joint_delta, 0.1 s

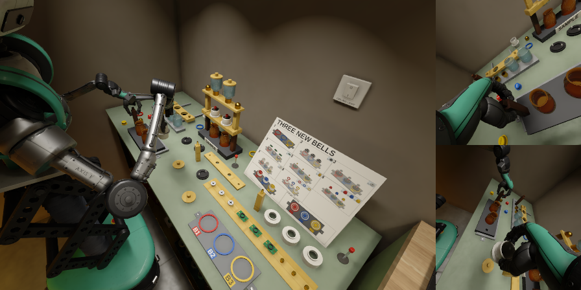R joints 34 35 -22 122 72 -94 -23, 397 -101 1002, 0 -1 -100, 26 96 -1, 37, tips 15 20 124, 24 72 125, 6 72 125, -10 43 56, -22 42 51. L joints -14 35 4 138 19 -80 28, 382 273 887, 1 1 -100, -100 -9 -1, 22, tips 15 -27 125, 24 -62 126, 6 -64 126, -10 -43 56, -22 -42 51. Torso joints 291. Base. Camera 172 -760 1443, 48 62 -62, 81 -59 4

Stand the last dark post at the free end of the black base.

R500500500500500500500485t500511498i500494499m500495499r500499500l500500500 L530509513520527452501510t500507500i500491500m500493500r500501502l500501502 B500500500
